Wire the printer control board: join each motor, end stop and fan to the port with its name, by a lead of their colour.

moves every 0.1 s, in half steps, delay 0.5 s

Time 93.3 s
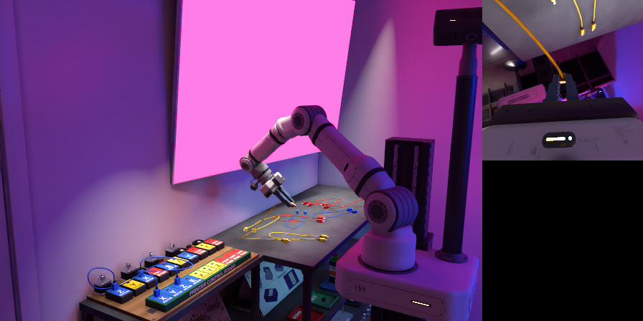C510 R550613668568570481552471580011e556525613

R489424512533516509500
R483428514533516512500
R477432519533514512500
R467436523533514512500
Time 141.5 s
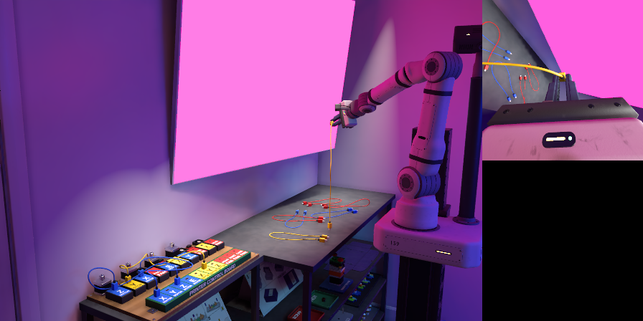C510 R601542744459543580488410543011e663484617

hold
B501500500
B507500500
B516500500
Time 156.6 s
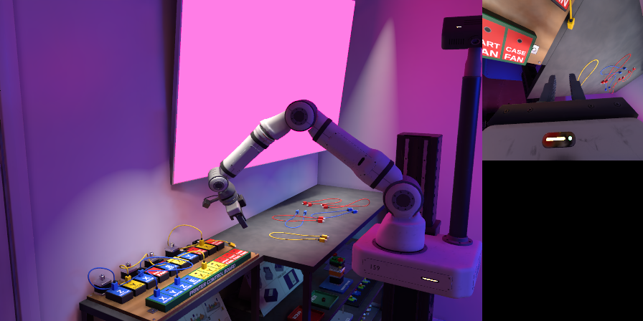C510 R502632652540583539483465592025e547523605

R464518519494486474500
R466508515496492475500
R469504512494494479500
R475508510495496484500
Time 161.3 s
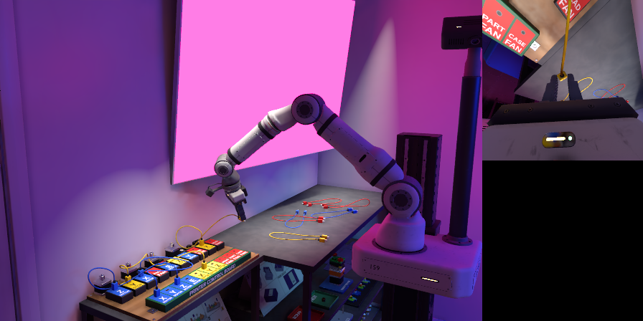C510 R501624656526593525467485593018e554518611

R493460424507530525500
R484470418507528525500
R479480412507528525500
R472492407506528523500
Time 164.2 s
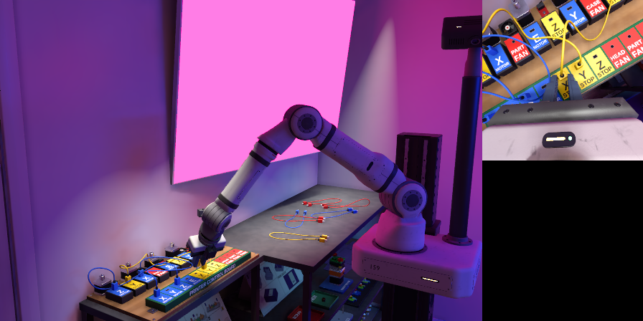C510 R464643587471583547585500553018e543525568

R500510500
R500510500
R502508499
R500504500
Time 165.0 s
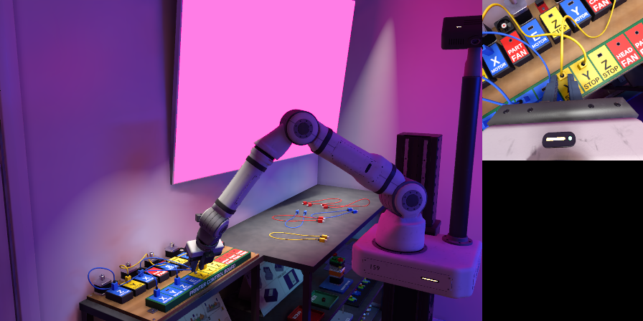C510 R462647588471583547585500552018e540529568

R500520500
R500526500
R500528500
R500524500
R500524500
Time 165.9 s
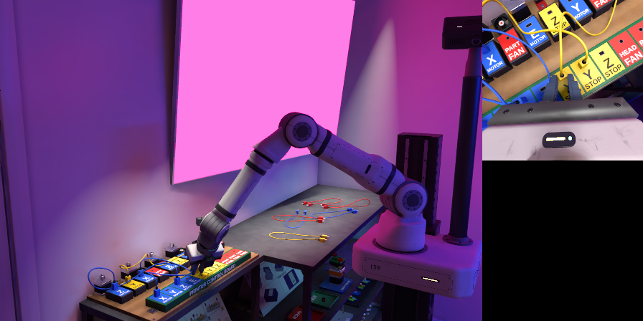C510 R462650588470582548585500552018e539531568

R500498500
hold
hold
R500498500500500500510
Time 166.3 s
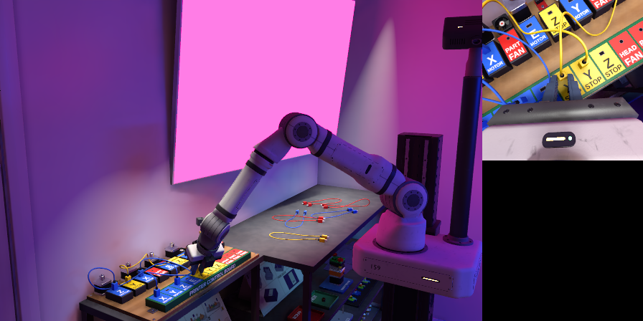C510 R462650588470582549585500552018e539531567

hold
hold
hold
hold
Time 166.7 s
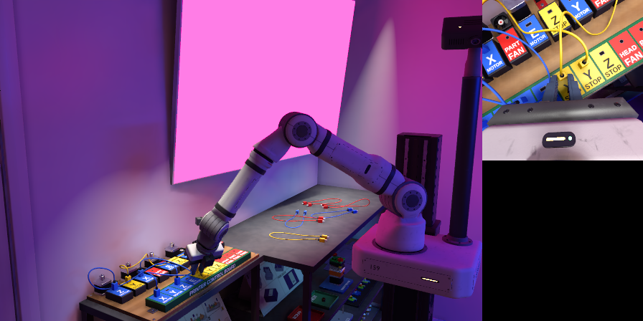C510 R462650588471583547585500552018e540530568

hold
R508476488
R517450476
R527436479500498497500
R534440491499496493500
R534462511498494491500
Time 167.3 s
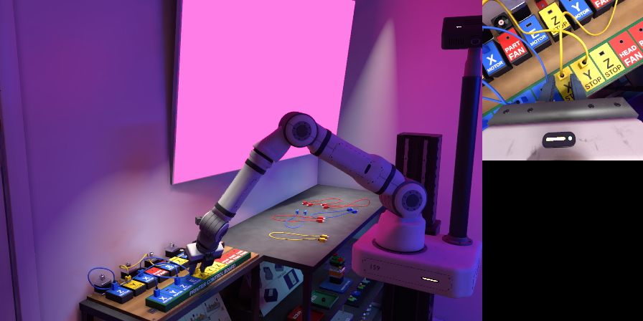C510 R462650588471583548585500552028e540530568

R538484531497492487500
R549498558498488481500
R560500578500484477500
R569500586500482474500
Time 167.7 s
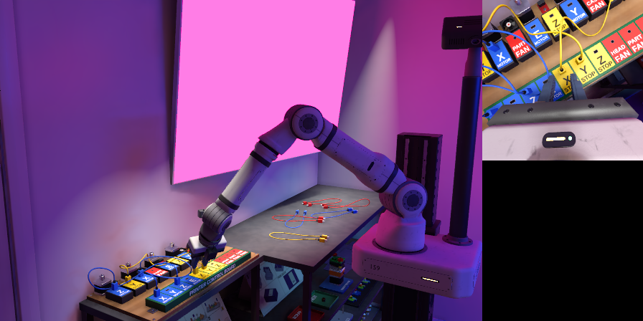C510 R465641584472583547585499553028e544523567

R570500588502482473500
R571502589503482472500
R571500589505482471500
R571500589505482471500
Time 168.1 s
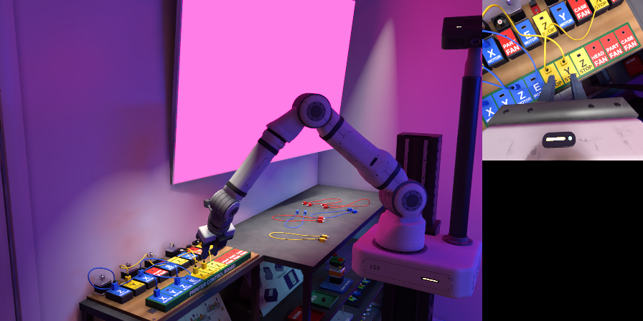C510 R474636590477587544581492558028e550516571

R571500589505482471500
R571500589506482469500
R571498589506482469500
R571498589505482468500
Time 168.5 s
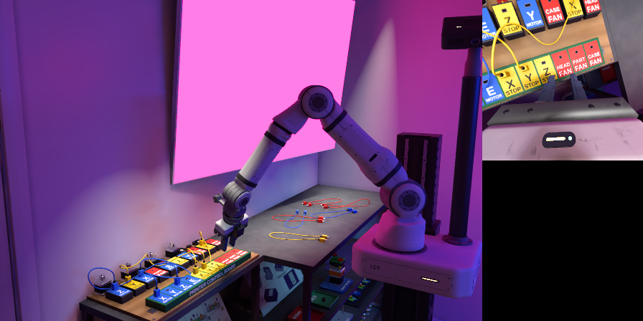C510 R489636609488590543569477569028e555510582

R574500589504484466500
R571500589502484468500
R571498589501484469500
R571498589498486468500
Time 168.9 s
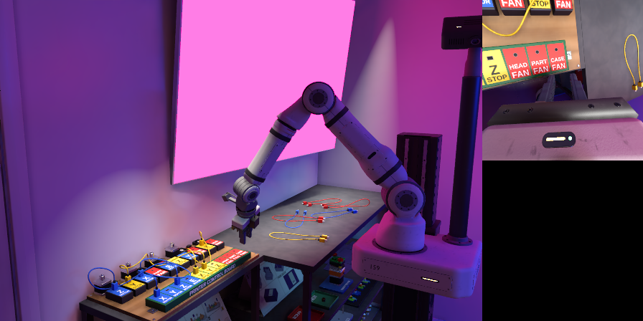C510 R505636628502589545552461576028e558508592

R571500589496488470500
R570500588495488471500
R570498588493488469500
R570498588492488471500
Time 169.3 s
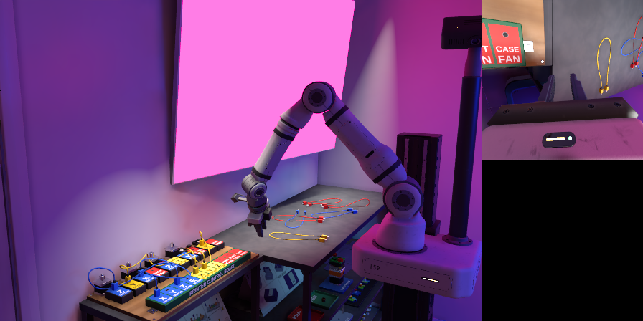C510 R520636647517586548531450581028e561508602

R570500588492488473500
R570500588492490473500
R570498588490490475500
R569498586488490476500
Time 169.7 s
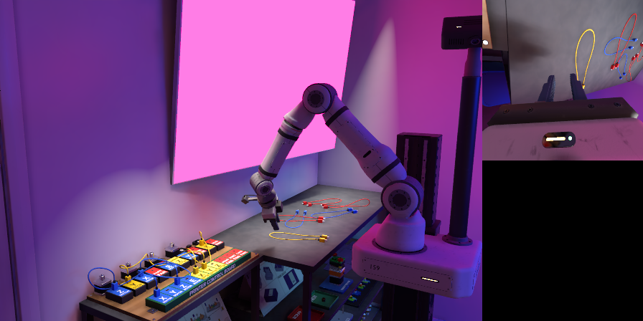C510 R536636666531583547511448585028e564510613

R569498586488490476500
R569498586488490476500
R570500588487490477500
R570500588487492477500
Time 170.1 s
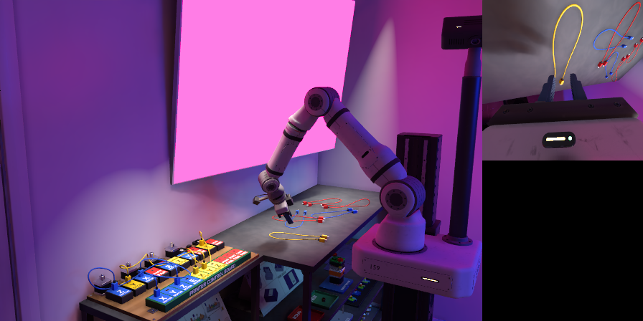C510 R552636685544578545493454588028e567513625

R569498586487492477500
R569498586485490478500
R569498586487490480500
R569498586488492482500
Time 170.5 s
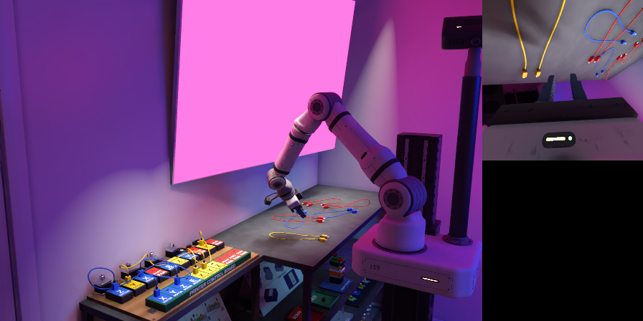C510 R567635704554574541479465591028e572518637

R565498584486492483500
R554500567489492486500
R537500547493494488500
R519498523
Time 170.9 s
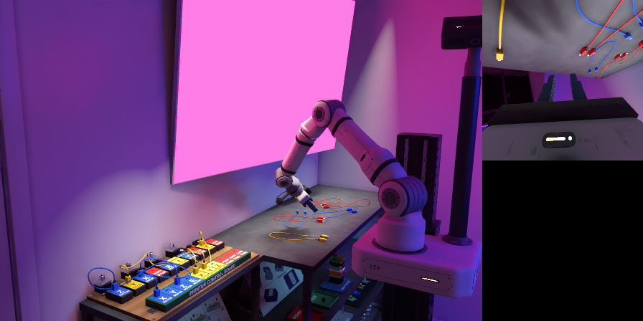C510 R584635725564568536467482593028e580527652

hold
R500498500
R499500498500500500500
hold
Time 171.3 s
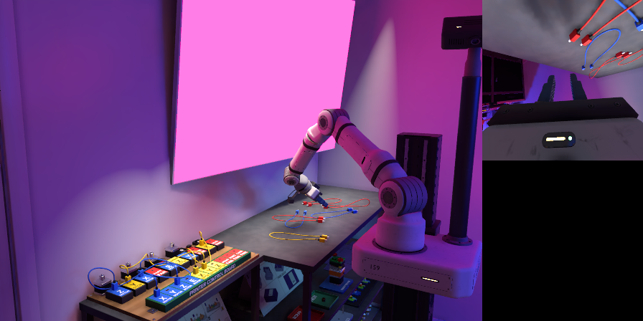C510 R596635740569564534461494592028e585534659

hold
B496500500
B490500500
B483500500
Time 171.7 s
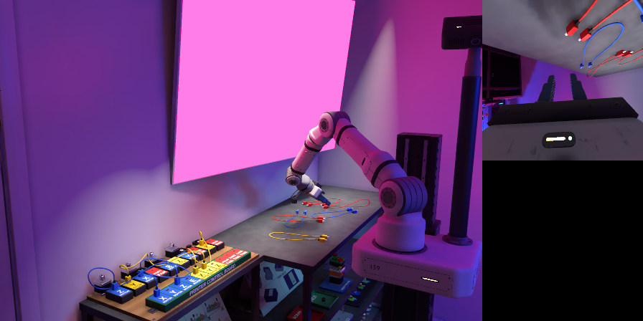C510 R599635743571562534460496592028e586536661

R501500502 B476500500
B470500500
B465500500
B461500500
B457500500
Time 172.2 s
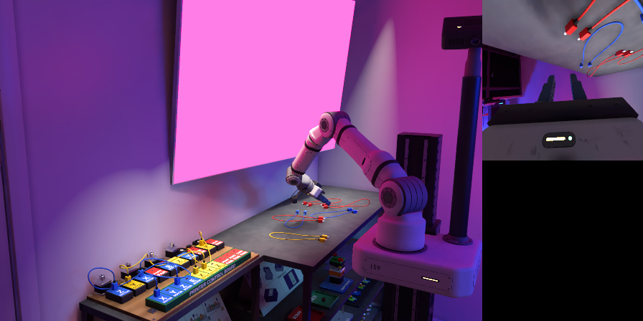C510 R599635745571562534460496592028e587536662

B455500500
B454500500
B454500500
B456500500
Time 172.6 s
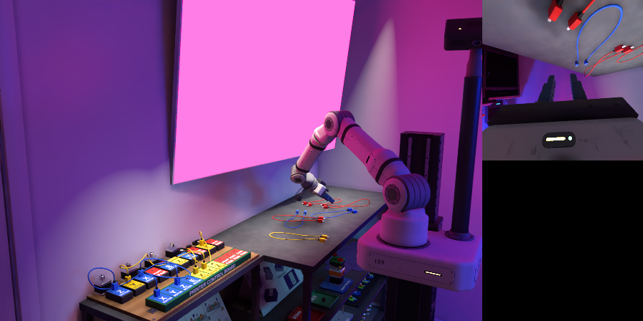C510 R606635755571562534460496592028e593536673

B459500500
B463500500
B468500500
B474500500
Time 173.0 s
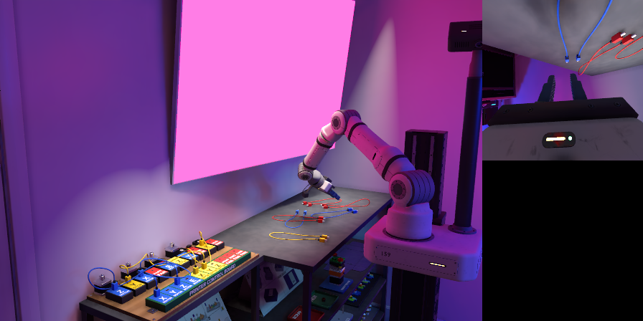C510 R616635771571562534460496592028e604536689

B481500500
B488500500
hold
hold
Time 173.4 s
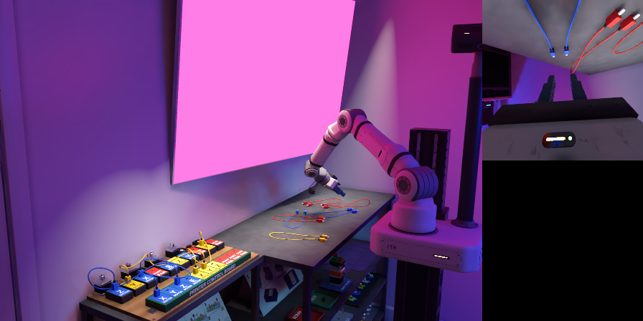C510 R627635788571562534460496592028e615536707

hold
R505518496499496496500
R511538494498494491500
R509550493498494491500
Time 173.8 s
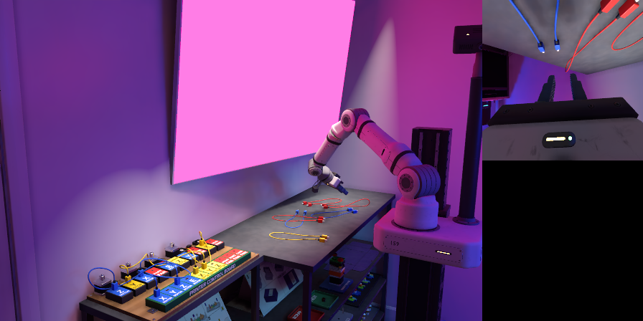C510 R631635794571562534460496592028e618536711

R506552495498494494500
R505552496
R502546499
R500528500
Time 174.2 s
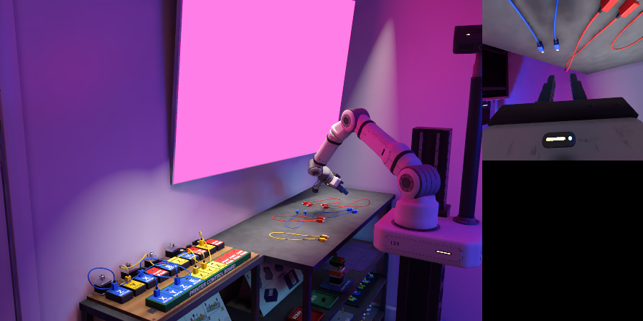C510 R631636794571561534459497591028e618536712

hold
hold
hold
R509506505502504496500
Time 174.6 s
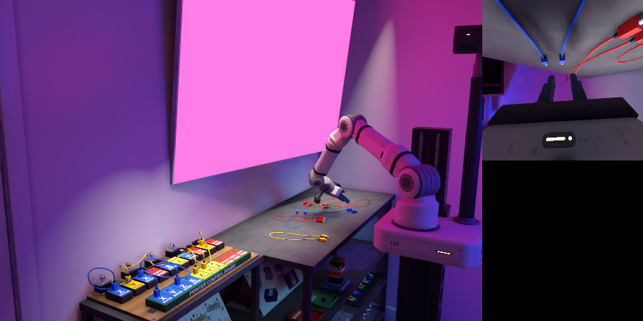C510 R633648792573559536455500590028e616543715

R517514509504508492500
R523522513504510492500
R523522513504508492500
R519522508
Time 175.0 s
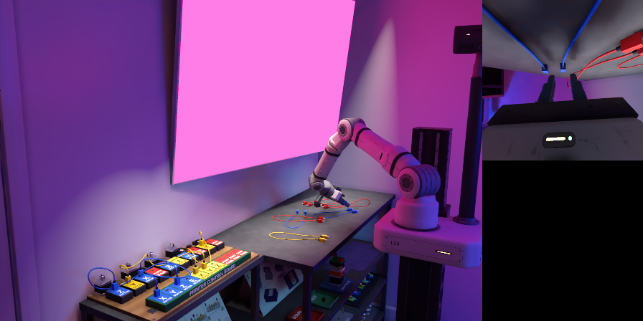C510 R633651792572559536455500590028e616546716

R512518506
hold
hold
R500500500
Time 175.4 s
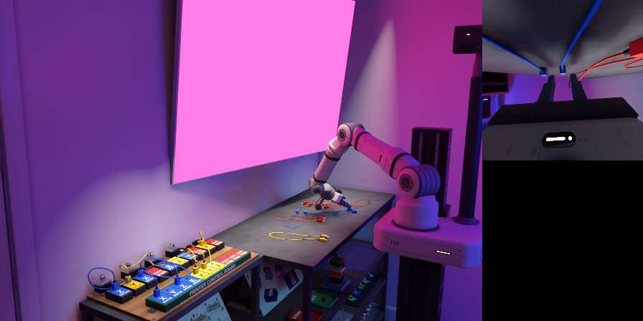C510 R637655795578554533461500592028e616554719

hold
hold
hold
R499498498500500500472
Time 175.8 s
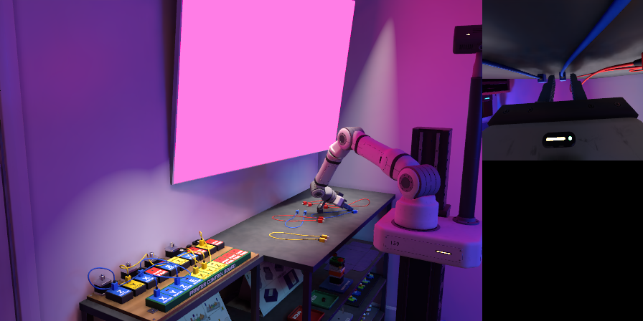C510 R639658795578553533461500592028e617556720

hold
R500500500
hold
hold
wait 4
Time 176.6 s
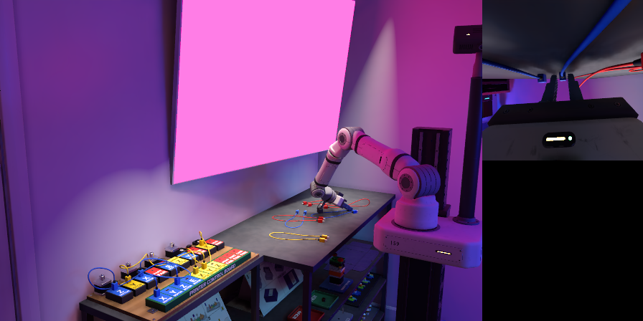C510 R639658795578553533461500592015e617556720

hold
R500474497
R499444496500502500500
R496416495504506502500
R495404494508510504500
R494396492512516506500
R493394491513520507500
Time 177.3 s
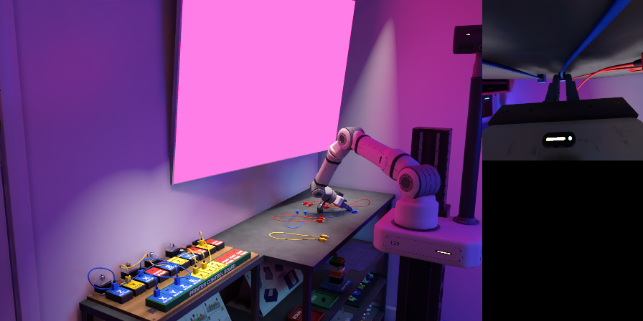C510 R639657795578553533461500592011e617556720

R491394489515520509500
R490396490517520509500
R490396490517522509500
R490396490516522510500
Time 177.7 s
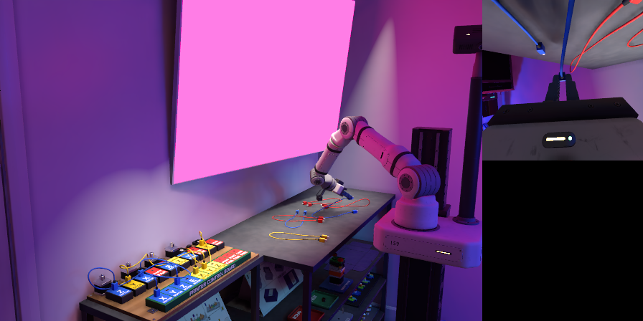C510 R638636794579553530468494594011e619540714

R491396489516520513500
R490396487517520515500
R486398486520522515500
R482400484520522515500
